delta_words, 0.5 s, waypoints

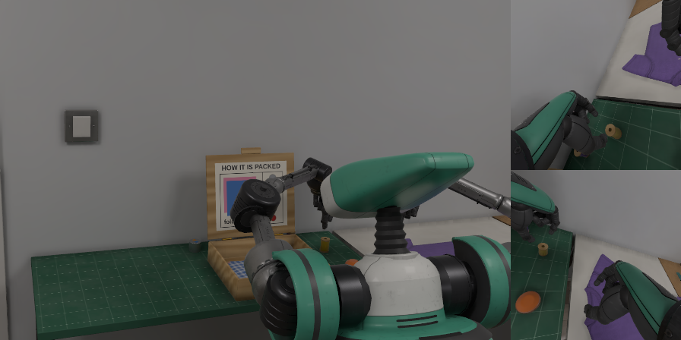R 441 591 1551, -11 99 -9, 8 10 99, 25, tips 15 19 125, 15 75 125, 6 44 74, -10 40 66, -21 39 59. L 263 623 1643, 4 100 8, -39 9 -92, 23, tips 15 -20 124, 15 -73 126, 6 -44 74, -10 -40 66, -22 -39 60. Base. Camera 1502, 2 28 96, 100 -8 0

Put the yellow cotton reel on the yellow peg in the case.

R right 0 close 1t500500500i500499500m500500500r500500500l500500500 L down 56 away 1 tipaway 0 open 1t500500500i500499500m500501500l500500500 B500500500
